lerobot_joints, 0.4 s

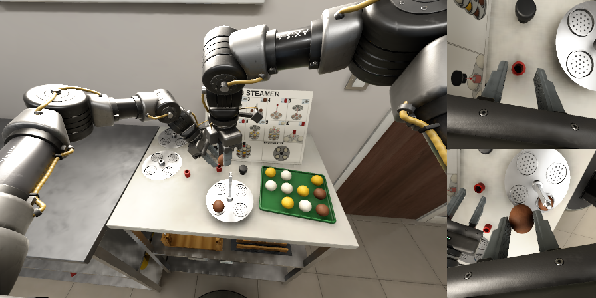R joints 118 -7 -109 88 -69 29 66, 486 39 200, 0 0 -100, -87 -50 0, 32. L joints 91 24 -108 79 -45 27 -124, 594 84 63, -7 -57 -82, -99 12 1, 38. Torso joints 744. Base. Camera 132 8 583, 71 7 -70, 9 -100 0
{"right_j1.pos": 118.4, "right_j2.pos": -6.9, "right_j3.pos": -108.9, "right_j4.pos": 88.1, "right_j5.pos": -68.6, "right_j6.pos": 29.0, "right_j7.pos": 65.7, "right_grip.pos": 29, "left_j1.pos": 91.3, "left_j2.pos": 24.4, "left_j3.pos": -108.0, "left_j4.pos": 79.0, "left_j5.pos": -44.8, "left_j6.pos": 26.5, "left_j7.pos": -123.8, "left_grip.pos": 34, "t1.pos": 743.6, "forward.pos": 0.0, "left.pos": 0.0, "turn_left.pos": 0.0}

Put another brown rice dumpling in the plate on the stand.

{"right_j1.pos": 110.2, "right_j2.pos": -8.5, "right_j3.pos": -108.9, "right_j4.pos": 86.5, "right_j5.pos": -69.1, "right_j6.pos": 21.1, "right_j7.pos": 83.3, "right_grip.pos": 28, "left_j1.pos": 91.3, "left_j2.pos": 24.3, "left_j3.pos": -108.0, "left_j4.pos": 78.9, "left_j5.pos": -44.8, "left_j6.pos": 26.6, "left_j7.pos": -123.9, "left_grip.pos": 34, "t1.pos": 743.6, "forward.pos": 0.1, "left.pos": 0.0, "turn_left.pos": 0.0}
